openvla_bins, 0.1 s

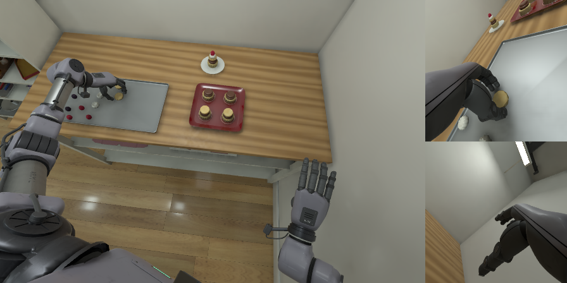R 272 104 519, 44 -57 69, -7 -79 -61, 96, tips 15 -12 123, 26 105 124, 5 106 125, -16 106 122, -40 102 103. L -450 -223 837, 0 36 93, -74 63 -25, 48, tips 15 -15 124, 23 -79 125, 5 -78 125, -11 -40 66, -27 -38 59. Base. Camera 1524, 0 -36 -93

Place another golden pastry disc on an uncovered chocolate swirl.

128 128 128 128 128 128 255 128 128 128 128 128 128 128 128 128 128 128 128 128 128 128 128 128 128 128 128 128 107 128 127 128 128 129 128 128 129 128 128 128 128 128 128 128 128 128 128
